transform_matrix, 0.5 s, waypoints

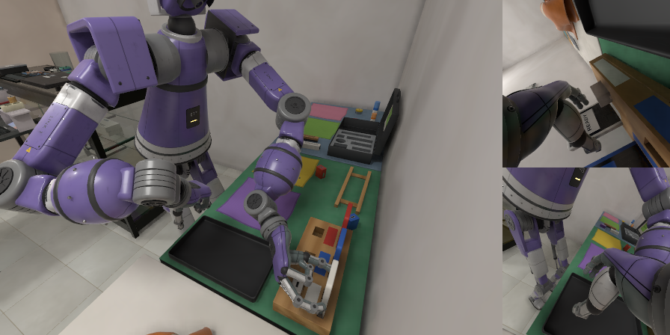R 260 -192 917, -17 -4 -99, -25 97 1, 64, tips 15 8 124, 24 86 126, 6 87 125, -10 41 66. L 602 -126 893, 96 24 -16, -24 97 1, 74, tips 15 -2 125, 24 -91 125, 6 -91 125, -10 -41 65. Base. Camera 678 -409 1351, -57 61 -55, 74 67 -2
right matrix: -0.955 -0.246 -0.166 0.260 -0.244 0.969 -0.036 -0.192 0.170 0.006 -0.985 0.917; gripper: 0.064; thumb: 0.015 0.008 0.124; index: 0.024 0.086 0.126; middle: 0.006 0.087 0.125; ring: -0.010 0.041 0.066
left matrix: -0.154 -0.243 0.958 0.602 -0.027 0.970 0.242 -0.126 -0.988 0.011 -0.156 0.893; gripper: 0.074; thumb: 0.015 -0.002 0.125; index: 0.024 -0.091 0.125; middle: 0.006 -0.091 0.125; ring: -0.010 -0.041 0.065
base: 0.000 0.000 0.000

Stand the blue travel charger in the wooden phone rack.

left matrix: -0.318 -0.333 0.888 0.563 -0.251 0.932 0.260 -0.097 -0.914 -0.140 -0.380 0.931; gripper: 0.045; thumb: 0.015 -0.015 0.125; index: 0.024 -0.076 0.126; middle: 0.006 -0.076 0.126; ring: -0.010 -0.041 0.066
